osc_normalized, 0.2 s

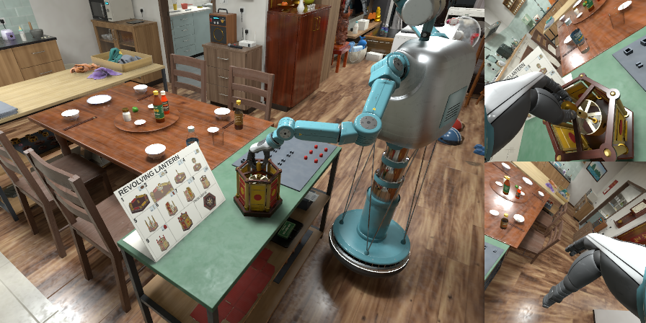R 460 -109 691, 0 0 -100, 100 0 0, 96, tips 15 -12 123, 21 106 124, 4 106 125. L 236 728 205, 0 -2 -100, -82 -57 1, 17, tips 15 -31 125, 22 -64 127, 4 -62 127. Base. Camera -550 1433 927, 65 -51 -55, -62 -79 0

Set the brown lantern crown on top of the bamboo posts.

[0.000, 0.000, 0.000, 0.000, 0.000, 0.000, -1.00, 0.000, 0.000, 0.000, 0.000, 0.000, 0.000, 0.000, 0.000, 0.000, 0.001, 0.001, -0.043, 0.000, 0.000, 0.000, 0.96, 0.000, 0.000, 0.000, 0.000, 0.000, 0.000, 0.000, 0.000, 0.000, 0.000, 0.000, 0.000]
